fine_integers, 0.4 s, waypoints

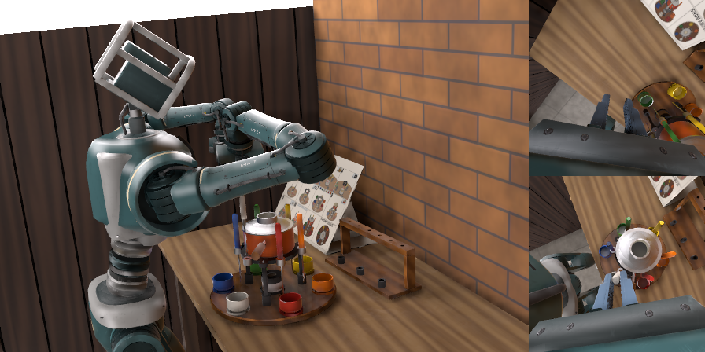R 265 -22 342, 6 37 -93, 99 -16 0, 14. L 339 337 273, 0 0 -100, 50 -86 0, 26. Base. Camera -188 -1543 803, 31 91 -27, 94 -34 -8
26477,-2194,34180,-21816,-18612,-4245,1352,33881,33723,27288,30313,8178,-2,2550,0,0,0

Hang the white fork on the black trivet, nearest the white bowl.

26490,-1964,29408,-21795,-18588,-4336,0,33869,33684,27310,30314,8178,1,2550,-19,17,0
